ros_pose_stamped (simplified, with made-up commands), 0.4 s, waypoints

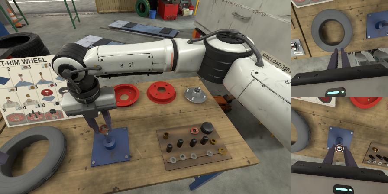R 404 93 961, 0 0 -100, 5 -100 0, 34. L 331 359 998, 0 0 -100, 0 -100 0, 12. Base. Camera 149 -13 1363, 68 -11 -72, -16 -99 0
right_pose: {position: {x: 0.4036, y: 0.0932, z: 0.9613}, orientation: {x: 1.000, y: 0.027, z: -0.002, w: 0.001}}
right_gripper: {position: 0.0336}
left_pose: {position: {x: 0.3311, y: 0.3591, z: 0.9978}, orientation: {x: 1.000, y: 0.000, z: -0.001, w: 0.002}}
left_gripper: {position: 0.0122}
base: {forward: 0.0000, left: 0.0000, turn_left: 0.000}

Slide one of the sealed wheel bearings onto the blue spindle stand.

right_pose: {position: {x: 0.4038, y: 0.0930, z: 0.9357}, orientation: {x: 1.000, y: 0.028, z: -0.001, w: 0.001}}
right_gripper: {position: 0.0235}
left_pose: {position: {x: 0.3310, y: 0.3593, z: 0.9977}, orientation: {x: 1.000, y: 0.000, z: -0.001, w: 0.001}}
